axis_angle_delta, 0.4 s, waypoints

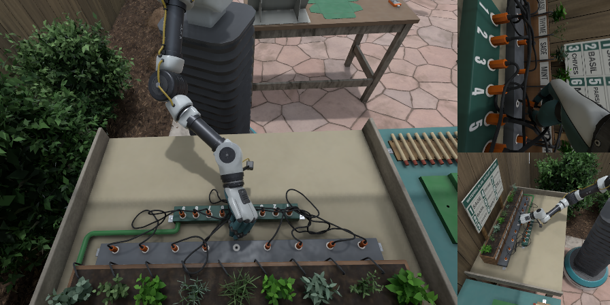R 401 -711 79, -11 -69 -71, 94 -31 16, 0, tips 15 41 123, 16 54 124, 6 44 67, -10 42 59, -22 41 54. Base. Camera 490 -871 758, -27 50 -83, 91 42 -4

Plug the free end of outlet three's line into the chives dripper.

position: 0.2 0.5 1.0; rotation: 0.30 0.95 0.02 1.9; thumb: 0.0 0.1 0.0; index: 0.0 -0.1 0.0; middle: 0.0 0.0 0.0; ring: 0.0 0.0 0.0; little: 0.0 0.0 0.0
base: 0.0 0.0 0.0
